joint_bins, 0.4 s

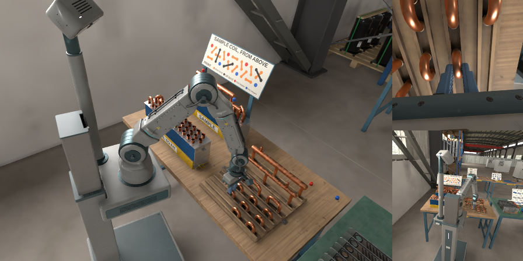R joints 24 38 -4 119 5 25 46, 446 -201 43, -1 0 -100, -98 -20 1, 15. Torso joints 535. Base. Camera -142 -850 1097, 38 67 -64, 89 -45 6

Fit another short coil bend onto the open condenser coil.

126 120 127 129 128 135 129 0 128 128 128 128
